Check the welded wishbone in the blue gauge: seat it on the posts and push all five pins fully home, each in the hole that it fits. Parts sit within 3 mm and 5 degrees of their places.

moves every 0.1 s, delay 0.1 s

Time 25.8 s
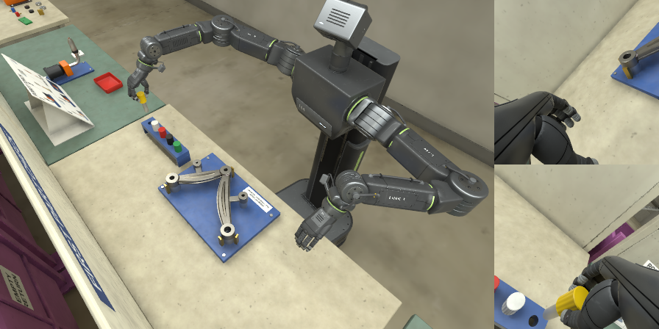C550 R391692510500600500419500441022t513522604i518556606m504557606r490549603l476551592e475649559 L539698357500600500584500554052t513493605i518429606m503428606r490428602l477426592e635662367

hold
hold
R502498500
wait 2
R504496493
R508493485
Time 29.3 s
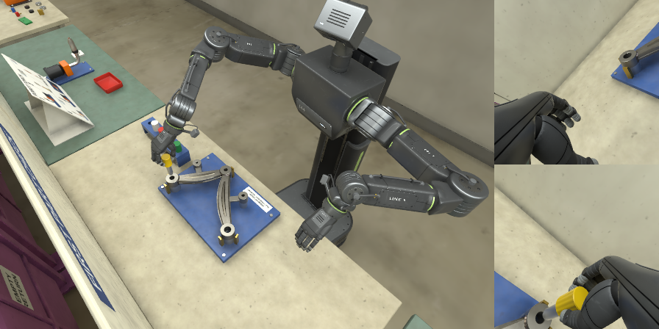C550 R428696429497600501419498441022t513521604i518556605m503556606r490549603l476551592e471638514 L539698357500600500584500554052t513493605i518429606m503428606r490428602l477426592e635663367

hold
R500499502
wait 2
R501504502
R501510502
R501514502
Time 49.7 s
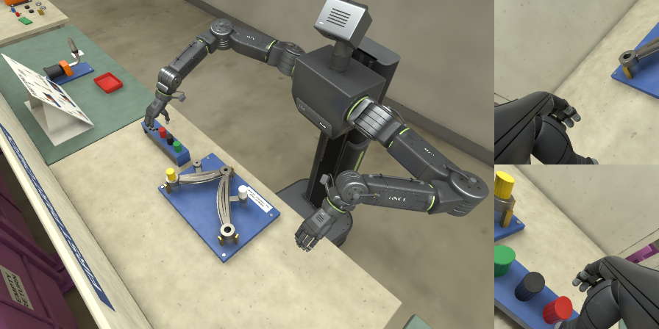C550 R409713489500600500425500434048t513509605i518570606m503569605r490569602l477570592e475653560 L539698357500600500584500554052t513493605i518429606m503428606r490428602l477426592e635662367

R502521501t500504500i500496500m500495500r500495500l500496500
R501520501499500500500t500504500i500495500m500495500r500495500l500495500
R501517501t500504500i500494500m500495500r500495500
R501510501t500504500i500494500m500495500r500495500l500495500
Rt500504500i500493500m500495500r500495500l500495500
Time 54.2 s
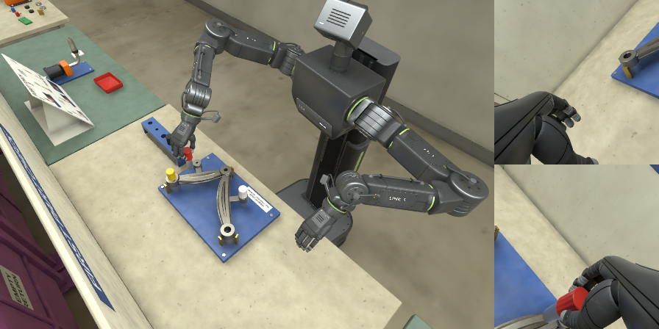C550 R450688423500600500439500421022t513521604i518555606m504556605r490548602l477550592e471634517 L539698357500600500584500554052t513493605i518429606m503428606r490428602l477426592e635662367

R537498443499494500500e511499446
R537498444499495501500e514501445
R537498444499495501500e517504445
R537498444499495501500e521506445
R536499444499494500500e524509445
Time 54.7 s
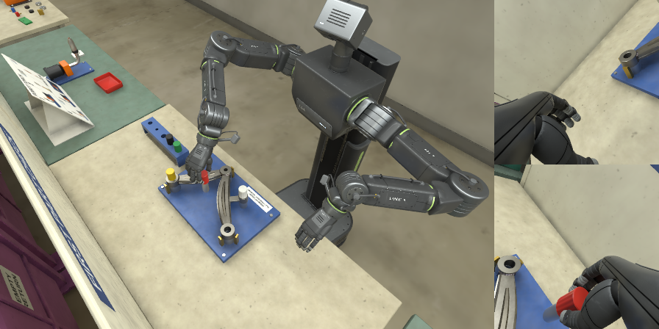C550 R464688401500600500444500417022t513521604i518555606m504556605r490548602l477550592e476634499 L539698357500600500584500554052t513493605i518429606m503428606r490428602l477426592e635662367

R534499447499494500500e526511448
R531498451499495500500e525517453
R526501461499496501500e521520461
R520504471499497501500e515524470
R513510480e510526479
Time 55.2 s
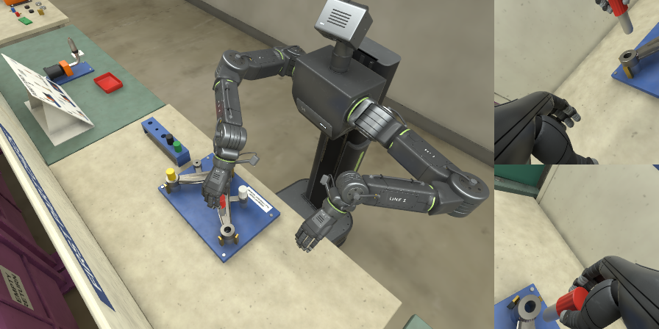C550 R478689379500600500451500413022t513521604i517555606m504556605r490548602l477550592e487641476 L539698357500600500584500554052t513493605i518429606m503428606r490428602l477426592e635662367

R508515487499499500500e506526484
R505519493e502525491
R503518497e500522495
R501512500e499516499
hold
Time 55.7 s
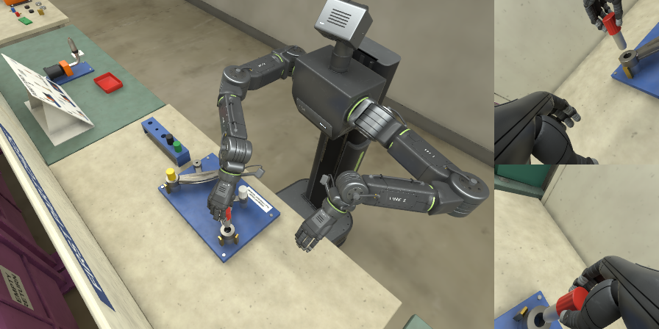C550 R481696374500600499452499412022t513521604i517555606m504556605r490548602l477550592e488651472 L539698357500600500584500554052t513493605i518429606m503428606r490428602l477426592e635662367

hold
Rt501522493m500493498
R501499502
hold
hold
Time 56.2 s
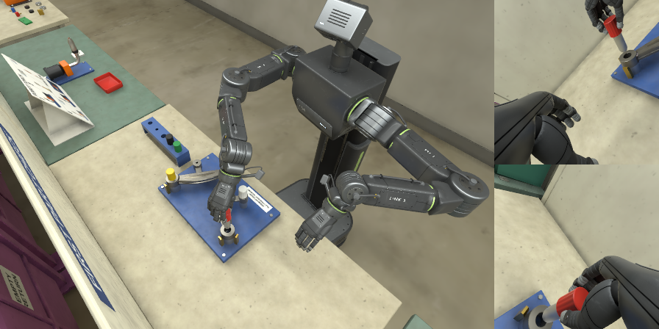C550 R480696374500600499452499412022t512521604i517555606m503556605r490548602l477550592e488651472 L539698357500600500584500554052t513493605i518429606m503428606r490428602l477426592e635662367

hold
R500498503
R500498504
hold
hold
hold
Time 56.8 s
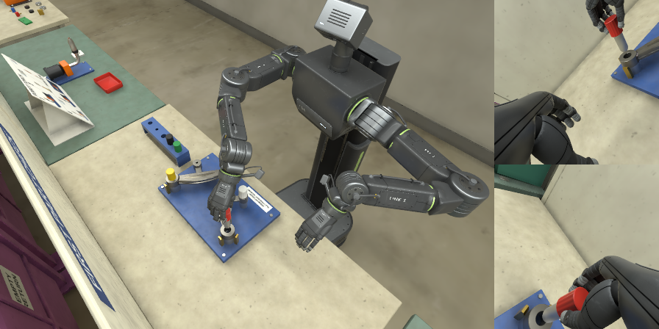C550 R480696375500600499452499412022t512521604i517555606m503556605r490548602l477550592e487651472 L539698357500600500584500554052t513493605i518429606m503428606r490428602l477426592e635662367

hold
R501505501500500501500
R501510501e501510498
R502514501499500502500e499515499
R501514502e498517499
R501513502e499514499
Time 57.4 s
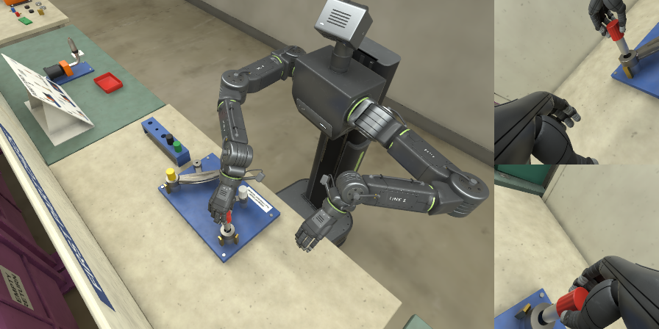C550 R480701375498600499452498412022t512521604i517555606m503556606r490548602l477550592e487655472 L539698357500600500584500554052t513493605i518429606m503428606r490428602l477426592e635662367

R501512502e500513499
R501512502e500515499
R501512502e500516498
R500515502e501515497
R500517501e502512498
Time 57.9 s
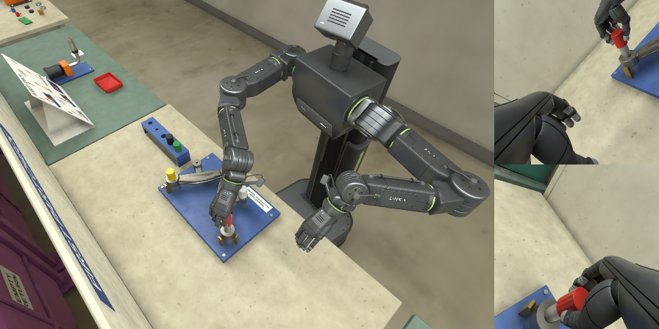C550 R480707375498600499452498412022t512521604i517555606m503556606r490548602l477550592e486661472 L539698357500600500584500554052t513493605i518429606m503428606r490428602l477426592e635662367

R500518501
R501518501
R501517502
R501516502
R501511502
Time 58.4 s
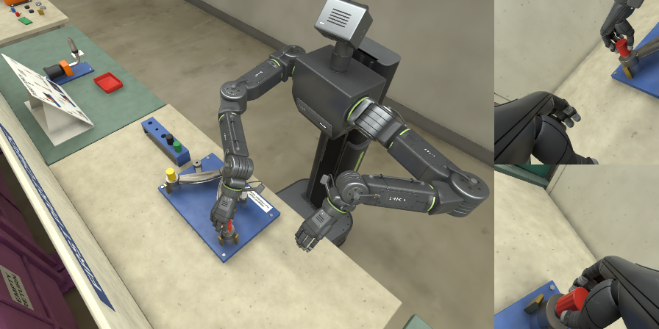C550 R480715375498600499452498412022t512521604i517555606m503556606r490548602l477550592e487665472 L539698357500600500584500554052t513493605i518429606m503428606r490428602l477426592e635662367

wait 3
Rt502516495i500489497m500494498
R500500501t501506499i500496499m500498499
Rt500499500i500501500m500501500r500501500
Rt500499500i499501500m500502500r500502500l500502500
Rt500499500i500502500m500502500r500503500l500503500
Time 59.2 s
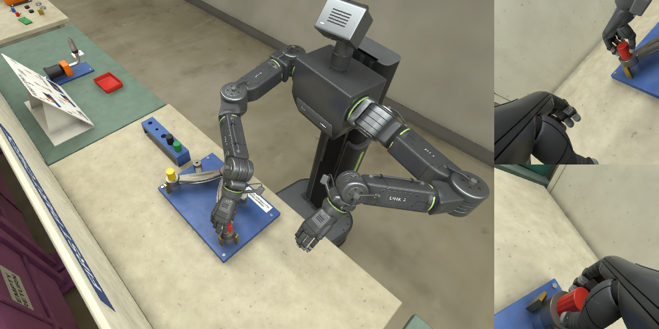C550 R481716375498600499452498412026t512519604i518557606m503558606r490549602l477551592e487666472 L539698357500600500584500554052t513493605i518429606m503428606r490428602l477426592e635662367

R500498502t500498500i500502500m500502500r500503500l500504500
R500491502t500495500i500506500m500505500r500507500l500507500
R500481502t501490500i500511500m501510500r500517500l499513501
R499468504t501490500i500513500m501512500l499518500
R497460509r500511500l500513499
